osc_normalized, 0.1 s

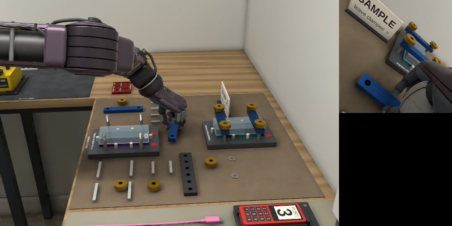R 562 -169 20, 0 0 -100, 85 -52 0, 7, tips 13 25 104, 13 53 105, 6 37 60, -8 34 53, -18 33 48. Base. Camera 190 -968 537, 36 80 -48, 91 -42 -2

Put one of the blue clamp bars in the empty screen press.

[-0.058, -0.009, 0.066, 0.001, 0.001, 0.027, 1.00, 0.000, 0.000, 0.000, 0.000, 0.000, 0.000, 0.000, 0.000, -0.010, 0.000, 0.000, 0.000, 0.000, 0.000, 0.000, 0.000, 0.000, 0.000]
